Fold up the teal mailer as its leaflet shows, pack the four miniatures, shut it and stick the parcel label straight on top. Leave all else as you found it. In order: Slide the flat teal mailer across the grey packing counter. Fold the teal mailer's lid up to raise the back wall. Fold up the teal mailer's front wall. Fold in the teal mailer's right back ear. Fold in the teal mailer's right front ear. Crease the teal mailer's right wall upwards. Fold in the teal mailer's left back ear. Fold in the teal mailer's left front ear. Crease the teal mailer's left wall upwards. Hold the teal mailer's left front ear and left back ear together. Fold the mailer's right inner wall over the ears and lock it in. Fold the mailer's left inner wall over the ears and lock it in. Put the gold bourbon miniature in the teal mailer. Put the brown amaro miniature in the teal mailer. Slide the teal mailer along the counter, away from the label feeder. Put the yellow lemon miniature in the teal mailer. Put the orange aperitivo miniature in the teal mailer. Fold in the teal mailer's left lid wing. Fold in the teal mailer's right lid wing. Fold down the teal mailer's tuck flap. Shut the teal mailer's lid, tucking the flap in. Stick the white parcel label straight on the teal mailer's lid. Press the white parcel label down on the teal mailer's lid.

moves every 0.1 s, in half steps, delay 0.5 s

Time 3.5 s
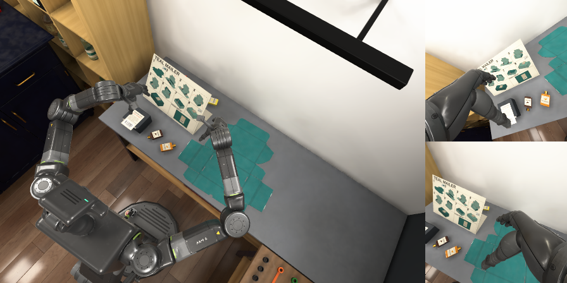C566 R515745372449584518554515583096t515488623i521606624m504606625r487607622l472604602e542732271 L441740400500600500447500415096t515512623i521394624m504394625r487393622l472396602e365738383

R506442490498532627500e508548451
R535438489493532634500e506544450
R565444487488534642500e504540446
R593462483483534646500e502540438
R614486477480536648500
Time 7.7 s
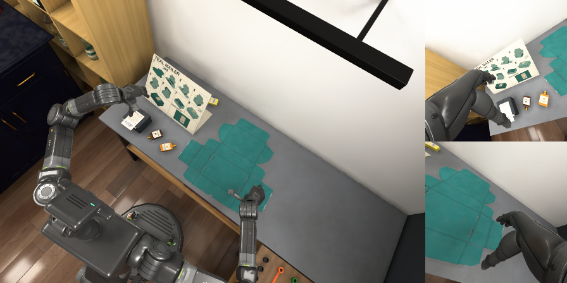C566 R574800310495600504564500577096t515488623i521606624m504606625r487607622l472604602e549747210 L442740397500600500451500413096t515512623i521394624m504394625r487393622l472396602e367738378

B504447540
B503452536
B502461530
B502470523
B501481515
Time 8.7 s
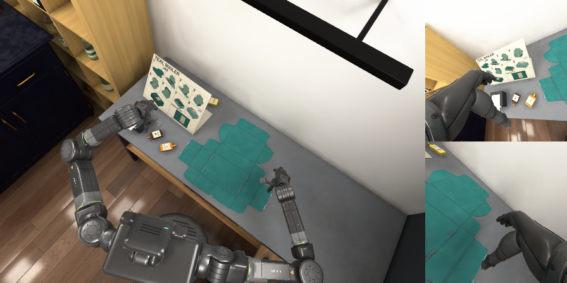C566 R605801330493600503542500591096t515488623i521606624m504606625r487607622l472604602e607747228 L456740380500600500476500403096t515512623i521394624m504394625r487393622l472396602e387738341

hold
hold
hold
hold
R498520496 L510520502500504500500e495498498
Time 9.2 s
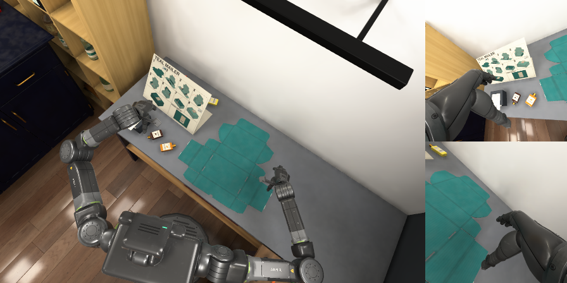C566 R604800331494600503541500591096t515488623i521606624m504606625r487607622l472604602e609747229 L454740380500600500477500403096t515512623i521394624m504394625r487393622l472396602e388738339

R499548494 L530546505498508501500e500504500
R502576490 L548572506496514500500e511522503
R503584492 L558582508496516500500
R503586494 L562592511494518501500
R500576496 L560592512494518501500
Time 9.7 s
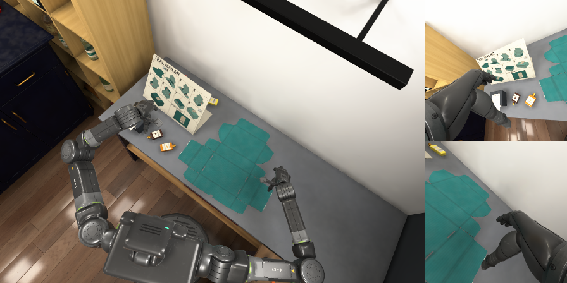C566 R605801331493600503541500591096t515488623i521606624m504606625r487607622l472604602e609747229 L455740380500600500477500403096t515512623i521394624m504394625r487393622l472396602e388738339

R498556496501502497500 L560592512496518500500
R496542497 L559592510496516500500
R497522499 L559590510496516500500
R499508498500500500500 L561590509496516500500
L561590509497518499500
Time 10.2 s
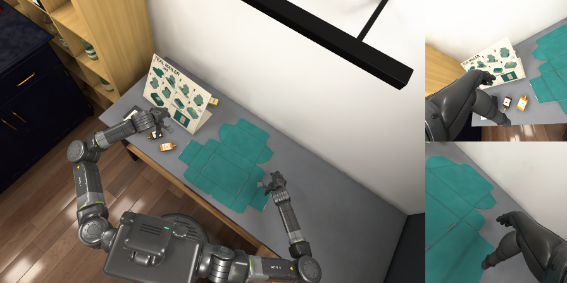C566 R606820329493600503541500591096t515488623i521606624m504606625r487607622l472604602e609751229 L469759382498600496465495407096t515512623i521394624m504394625r487393622l472396602e391744341

R497496499 L561590509496518500500
L559590510496518500500
L561592509496516500500
L558592508497516499500
L554590508497516499500
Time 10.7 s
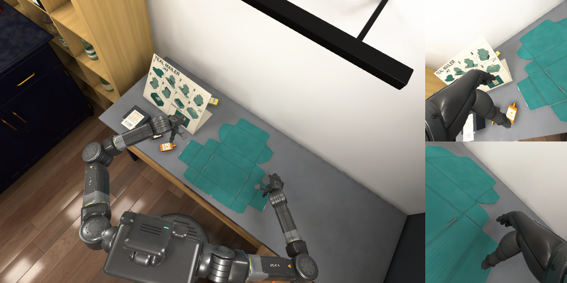C566 R606828329494600503542500591096t515488623i521606624m504606625r487607622l472604602e608756231 L486784385497600491450491414096t515512623i521394624m504394625r487393622l472396602e404757342

L539584507498512501500
L524576503498506501500
L512562501
L503548501501502497500
L500526500
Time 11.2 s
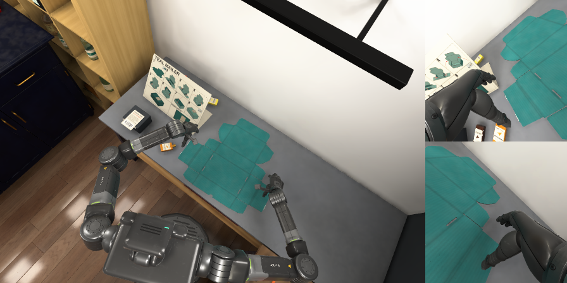C566 R606828329494600503542500591096t515488623i521606624m504606625r487607622l472604602e608756231 L501808388494599488438487423096t515512623i521394624m504394625r487393622l472396602e417766341

L497510499
hold
hold
hold
hold
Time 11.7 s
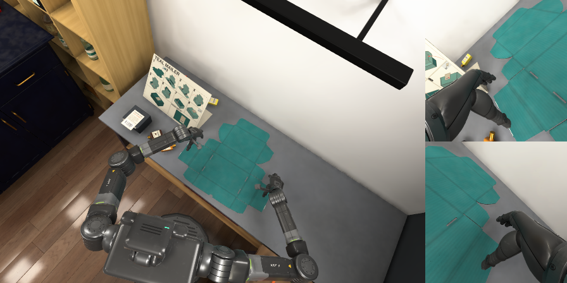C566 R606828329494600503542500591096t515488623i521606624m504606625r487607622l472604602e608756231 L505822388494599487435486425096t515512623i521394624m504394625r487393622l472396602e422772338

R496494497 L495494498
hold
hold
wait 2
Rt517509502i501507497m500503500r500501500
Rt548539497i502520490m500516497r499508497l499502499
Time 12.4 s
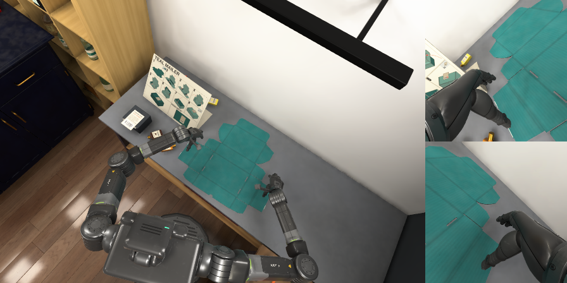C566 R606827329494600503542500591096t515488623i521606624m504606625r487607622l472604602e608756231 L504822388494599487435487425096t515512623i521394624m504394625r487393622l472396602e422772338

Rt560569479i504529482m500529491r498521491l496506496
Rt540589459i505532475m500538481r496526486l492512490
Rt501582454i504521482m500531480r496527481l490514487
Rt482553468m501516488r497517486l492513487
Rt480526483i501503497m501505495r499506495l496506493
Rt490508497i499492506m500496503l498503496
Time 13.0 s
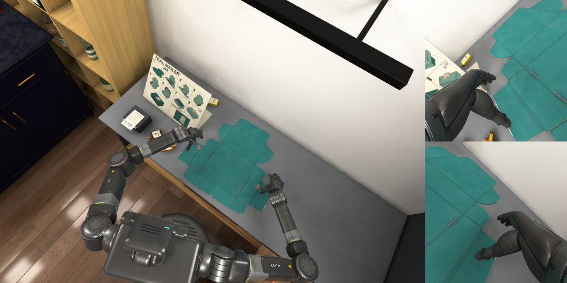C566 R606827329494600503542500591094t547507625i522616619m504616624r487611620l471605602e608755230 L504822388494599487435487425096t515512623i521394624m504394625r487393622l472396602e422772338

Rt498500501i498470515m500479512r501488509l499500500
Rt503496504i497450510m500455514r502467513l502486507
Rt506493504i497449498m500447504r503449507l505465507
Rt504496503m500456494r503452496l506456500
Rt505496502m500476492r502472492l504468494
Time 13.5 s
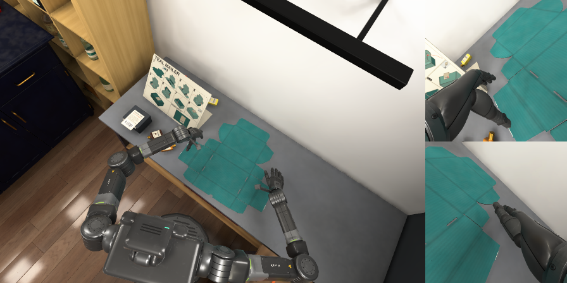C566 R606827329494600503542500591028t559602574i527641601m505650605r483640602l462618591e608755230 L504822388494599487435487425096t515512623i521394624m504394625r487393622l472396602e422772338

Rt500500501
Rt501499501r500496498l501496497
R497500499t501499501l500497497 L497500499
R497514499t500499500r500498499l500498498 L500514500
R497530499t501499500 L500530500
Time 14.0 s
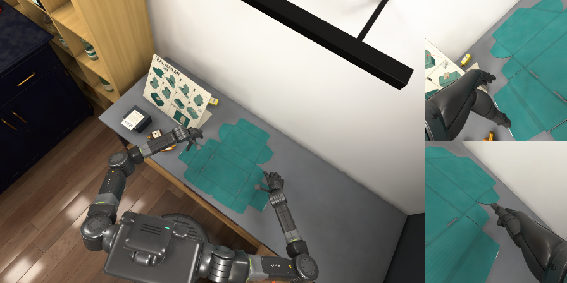C566 R606827329494600503542500591000t564597579i523581605m504587612r487582608l468574595e608755230 L504822388494599487435487425096t515512623i521394624m504394625r487393622l472396602e422772338

R497542499t500500499 L500542500
R499544498t499500500 L498544501
R496538497 L498538501
R497530495 L498530496
R495522496 L495522496
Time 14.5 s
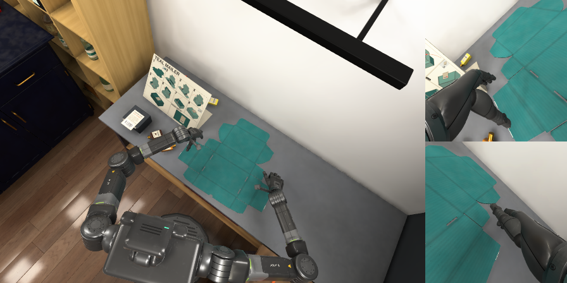C566 R606829329494600503542500591000t565596580i523581605m505584611r487579606l468569591e608756231 L505824388494599487435487425096t515512623i521394624m504394625r487393622l472396602e422773338

R495516494 L495516494
R490508489 L490508489500502500500
R485502481500502500500 L485502481e479502502
R477496469500504500500 L477498469500504500500
R468496456500504500500 L470498459500504500500
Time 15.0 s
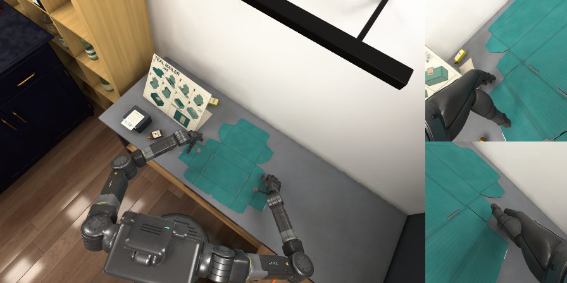C566 R606840329494600503542500591000t564596580i523581605m505584611r487578606l468569591e606762232 L505834388494599487435486425096t515512623i521394624m504394625r487393622l472396602e424777336

R463496450500504500500 L464498453500504500500
R463498450 L464498453500504500500
R465498450500504500500 L470498459498504501500
R465498450500504500500 L475498465498504501500
R468498456500504500500 L479498473498504501500m500501500
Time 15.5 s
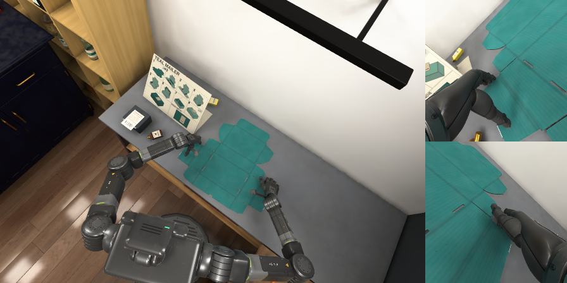C566 R602841323494600503543500590000t564596580i523581605m505584611r487578606l468569591e607760229 L501836383494599488433487427096t515512623i521394624m504393625r487393622l472396602e417779335

R472498463 L482496478
R478498471500502500500 L490482489m500502501
R484496479 L497466499
R492480488 L502468504
R499464503 L503484496502502499500
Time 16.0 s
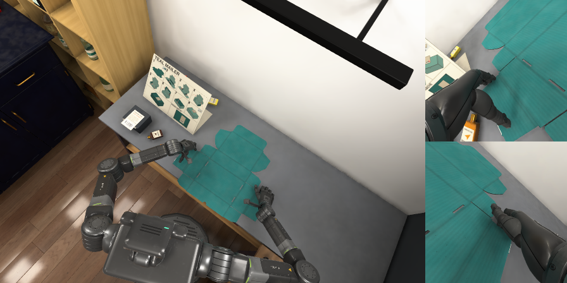C566 R594841311494600504546500589000t564596580i523581605m504584611r487578606l468569591e608752223 L494835374493599488431486429096t515512623i521394624m504392625r487393622l472396602e407781333

R500454534504500503500 L508494469503512496500m500499500
R499456564509500504500 L513494439505522493500m500499499
R497458585514498506500 L521492415508530489500e476510488
R497458594515498508500 L525490404510534488500
R497460598515498508500 L525490404510534488500
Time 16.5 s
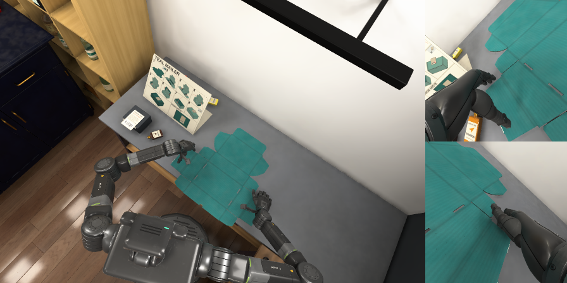C566 R591839306494600504547500588000t564596580i523581605m505584611r487578606l468569591e608748222 L493831372493599487431486429096t515512623i521394624m504394626r487393622l472396602e406779333

R494466602514498506500 L525492401508536489500
R493474603513498504500e487566557 L525490404508534489500
R491482604513498504500e481564568 L523492405508534489500
R490488607513500502500e476562575 L522498412506528490500
R488492608510500502500 L520508422504520491500
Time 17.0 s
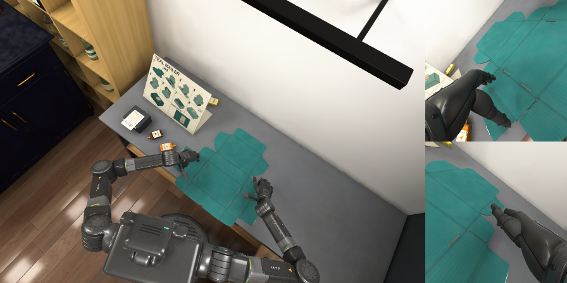C566 R590829324489599512547494588000t564596580i523581605m505584611r487578606l468569591e608754225 L499829355498600495416496445096t515512623i521394624m504393625r487393622l472396602e402781331

R487496606510500502500 L518516439502510495500
R487496606510500502500 L513520455
R487496606510500502500 L510518468500502500500
R487494606510500502500 L505516475
R486496604510500502500 L502508487
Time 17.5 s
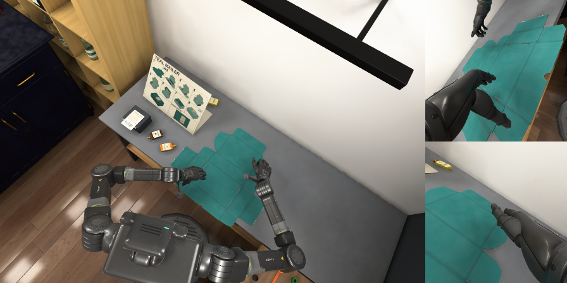C566 R588824354485596523546486588000t564596580i523581605m505584611r487578606l468569591e602773244 L506828331507600502405507471096t515512623i521394624m504393625r487393622l472396602e400787327

R487498606510500502500
R487496606509500500500
R488496603509500500500
R489496591509500500500
R490498577507500501500
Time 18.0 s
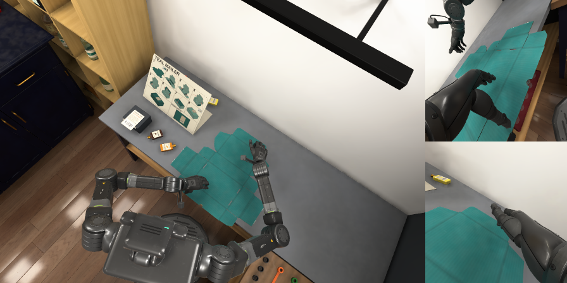C566 R585823378482594529545482587000t564596580i523581605m505584611r487578606l468569591e594781262 L509832323508600502404508473096t515512623i521394624m504393625r487393622l472396602e403791324

R494496562507500501500
R495496547
R498498526504502500500
hold
hold
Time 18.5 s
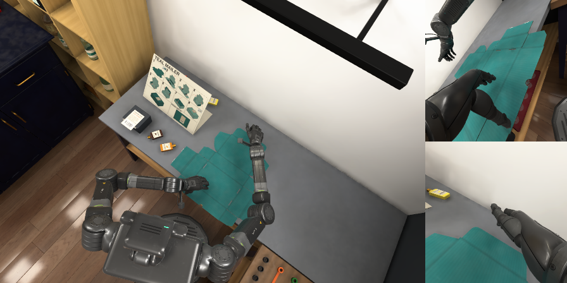C566 R582823405480591535545476586000t564596580i523581605m505584611r487578606l468569591e578779288 L509833323508600502404508473096t515512623i521394624m504393625r487393622l472396602e403792323

hold
R499496498 L499498498
hold
hold
L499500498
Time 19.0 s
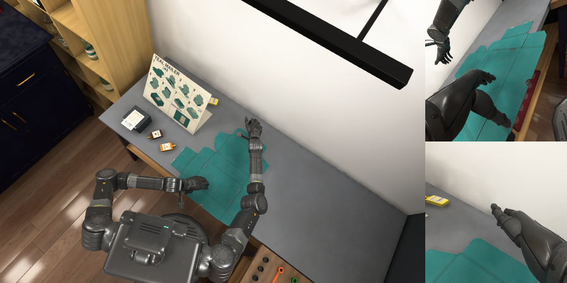C566 R581823412480590538545474585000t564596580i523581605m505584611r487578606l468569591e572777295 L509833323508600502404508473096t515512623i521394624m504393625r487393622l472396602e403792323

hold
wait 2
L499510503
L499520507502502499500
L497516504508502494500
L495506498514500488500
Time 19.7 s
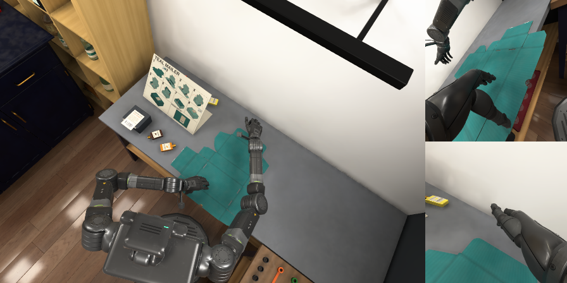C566 R581823412480590538546474585000t564596580i523581605m505584611r487578606l468569591e572777295 L509833323508600502404508473096t515512623i521394624m504393625r487393622l472396602e403792323

L494500492518500486500
L494500492519500485500
L494502492521500484500
L494504492520500483500
L492506493520500483500
L493506495521500484500e474520464
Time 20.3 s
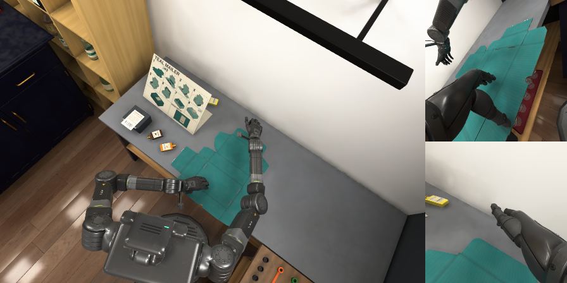C566 R581823412480590538546474585000t564596580i523581605m505584611r487578606l468569591e572777295 L509836324512599508404514474096t515512623i521394624m504393625r487393622l472396602e400794320

L494506497515500490500
Lt501500500
hold
hold
R497512499495498503500 Lt501500500
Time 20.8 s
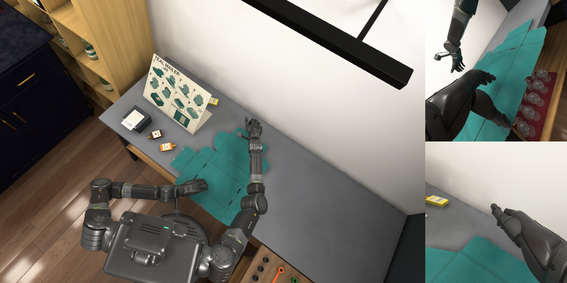C566 R581823412480590538546474585000t564596580i523581605m505584611r487578606l468569591e572777295 L508836323524594523407529478096t514513623i521394624m504393625r487393622l472396602e395799313

R496526500488496504500
R493536499481494507500 Lt502499500
R491534496478492509500
R487520489478492509500
R487500484483494507500
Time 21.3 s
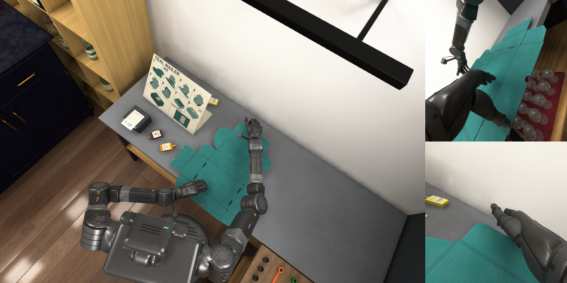C566 R581823412480590538546474585000t564596580i523581605m505584611r487578606l468569591e572776295 L508836323527592529408534480096t515513623i521394624m504393625r487393622l472396602e394800310

R492490484487494505500
R494490485488496504500
R493492490493496504500
R495494491495498503500 L500502500499500498500t502498500
R495490491 L501500502493500504500
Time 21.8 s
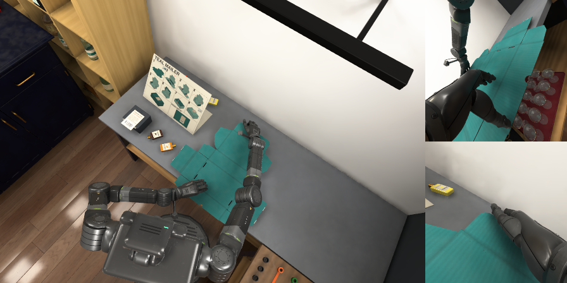C566 R579831410472594521542492591000t564596580i523581605m505584611r487578606l468569591e565771303 L508836323527592529408534480096t515513622i521394624m504393625r487393622l472396602e394800310

R494484492 L504498503487500509500t502497501
R495488494 L504496503483500511500t502495501
L505496502481500512500
R498498496 L504494503481500512500
L502490504482500514500t500498501
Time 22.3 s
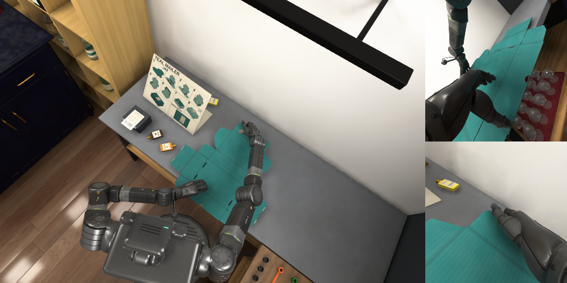C566 R577829407469594514539499592000t564596580i523581605m505584611r487578606l468569591e566770303 L508836323527592529408533480096t515513622i521394624m504393625r487393622l472396602e394800310

Ri501499499 L503488505482500514500t499501501
L502484508482500514500t498503500
R498496496 L496470527487500509500t499504499
L486452550492498506500t499503499
L474444576495494503500
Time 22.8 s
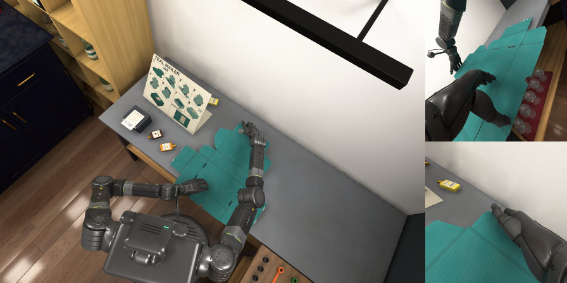C566 R577828406468594513539500592000t564596580i523581605m505584611r487578606l468569591e568771301 L509836323517598514405520476096t517508623i521394624m504393625r487393622l472396602e399795319

L465450593495486503500
R496496497 L456472602495476503500e469460518
Ri499500501 L449494605495466503500e471472508
L445508607493462504500
L447508606494462501500
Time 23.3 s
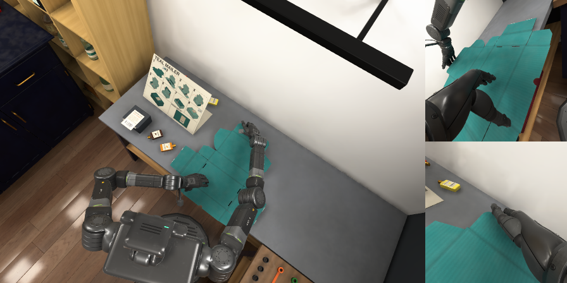C566 R577828406468594513539500592000t564596580i524580604m505584611r487578606l468569591e569771301 L508830328509600503404509474096t516511623i521394624m504393625r487393622l472396602e401789326

L453510592494466501500
R498494496 L459516578496470502500
R496484493 L474528550499480503500
R495472491e521494489 L486536525501490502500
R494464489 L495538507500496500500
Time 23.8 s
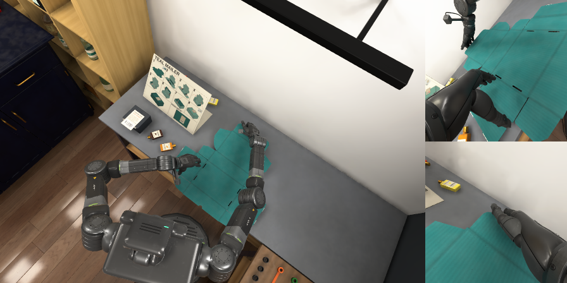C566 R576828406469594513539500592000t564596580i523580605m505584611r487578606l468569591e569771300 L495825356506600499413504451096t515512623i521394624m504393625r487393622l472396602e394779329

R494462492i501500499 L497532499
R493464490 L498530496
R494466492 L499528498m500501501
R495476494i500501500 L499520498m500502501
hold
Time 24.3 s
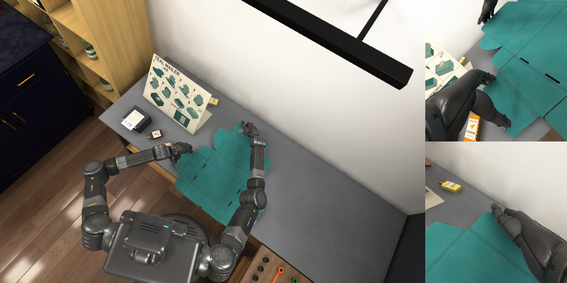C566 R576825405469594514539500592000t564596580i523580605m505584611r487578606l468569591e573771298 L488832370505600497423502436096t515512623i521394624m504393625r487393622l472396602e393781328

Lm500502501
hold
Lm500503501
R494480492
R482452478500498500500i500499499
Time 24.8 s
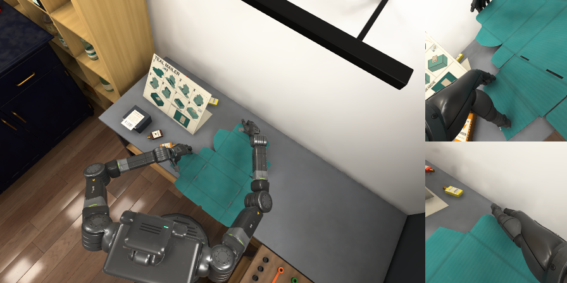C566 R575818404469594514539500592000t564596580i523580605m505584611r487578606l468569591e576770296 L488837370506600498424503435096t515513623i521394624m504392625r487393622l472396602e394783327

R474428464500496500500 Lt500498500
R468418456500494500500
R464416449502492499500i500499500
R460416444504490498500 Lt500498501
R456420437505490497500e542484460 Lt500498501m501503502
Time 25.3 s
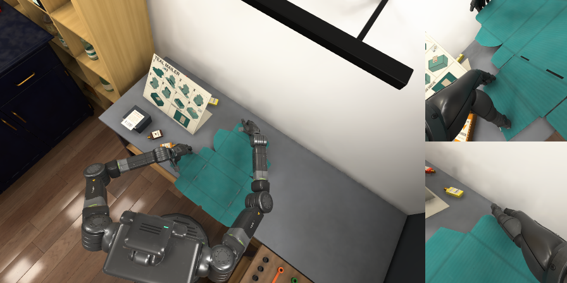C566 R574816403468594514539500592000t564596580i523581605m505584611r487578606l468569591e576770296 L488837370506600498424503435096t515513623i521394624m504393625r487393622l472396602e394783327

R452426433505490497500i500498500e540484459 Lt500497501
R449432427506488499500e536486457 Lt500496501
R447438424504486500500e531488459 Lm500503501
R447446419503486501500e529486460 Lt501496501
R448452417500486500500 Lt501497500
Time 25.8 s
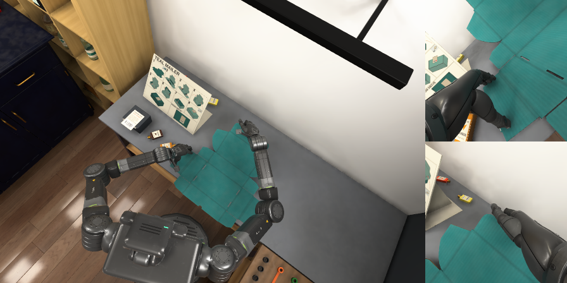C566 R566796391469594514534498594000t564596580i523581605m505584611r487578606l468569591e587768286 L488837370506600498424503435096t515512623i521394624m504393625r487393622l472396602e394783327

R448460412500484500500
R447466410500484500500 Lm499503500
R446476409496482500500
R449486407489480501500
R452496408483476502500 Lt501498501
